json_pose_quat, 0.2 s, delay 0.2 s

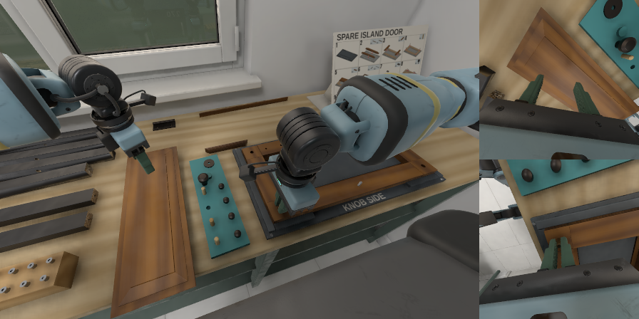R 365 -175 55, 0 0 -100, 100 0 0, 9. L 566 126 92, 0 -1 -100, -88 -48 0, 60. Base. Head -17 49. Camera 204 -23 442, 63 -19 -75, -29 -96 0
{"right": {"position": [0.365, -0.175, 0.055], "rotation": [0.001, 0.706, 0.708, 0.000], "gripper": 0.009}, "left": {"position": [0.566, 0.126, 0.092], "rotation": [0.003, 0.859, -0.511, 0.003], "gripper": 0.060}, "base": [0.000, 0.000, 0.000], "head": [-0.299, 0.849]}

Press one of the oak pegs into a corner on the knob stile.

{"right": {"position": [0.365, -0.175, 0.038], "gripper": 0.000}, "left": {"position": [0.567, 0.126, 0.091]}, "head": [-0.297, 0.849]}
